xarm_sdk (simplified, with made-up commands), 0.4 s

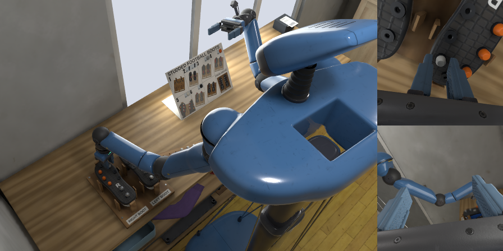R 565 -167 1445, -26 96 13, 93 29 -24, 94. L 557 444 946, 0 0 -100, -40 92 0, 25. Base. Camera -356 683 2388, 49 -38 -79, -57 -82 4
right.set_servo_cartesian([564.9, -166.6, 1445.0, -62.2, -74.0, -11.6])
right.set_gripper_position(850)
left.set_servo_cartesian([557.0, 444.3, 945.8, 179.9, -0.2, -156.6])
left.set_gripper_position(224)
base.move(0.0, 0.0, 0.0)

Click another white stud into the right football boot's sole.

right.set_servo_cartesian([564.7, -166.9, 1445.1, -62.1, -74.0, -11.6])
left.set_servo_cartesian([546.2, 402.1, 970.9, 179.9, -0.2, -161.3])
